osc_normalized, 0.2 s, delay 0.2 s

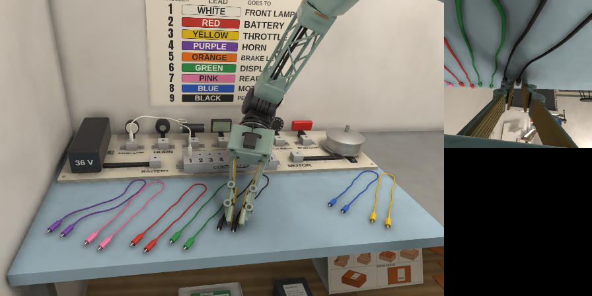R 483 604 876, -76 31 -57, -38 -93 0, 19. Base. Camera -120 771 1414, 86 -17 -49, -16 -99 6

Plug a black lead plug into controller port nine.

[0.000, 0.000, 0.000, 0.000, 0.000, 0.000, 0.89, 0.000, 0.000, 0.000]
